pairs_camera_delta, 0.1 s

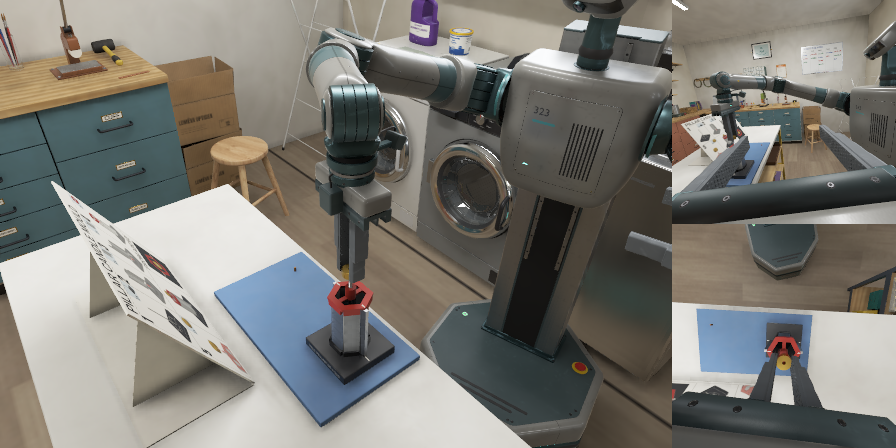R 23 69 775, 1 82 57, 53 48 -70, 24. L 433 -7 659, -70 -35 62, 71 -45 54, 128. Base. Camera 1567, -1 -82 -58

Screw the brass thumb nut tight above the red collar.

R: position x=+1 y=+4 z=+2 rotation rx=-0.1 ry=+0.0 rz=-0.5 grip=-24 | L: position x=-1 y=+0 z=+0 rotation rx=-0.1 ry=+0.0 rz=+0.0 | base forward=+0 left=+0 turn_left=+0.0
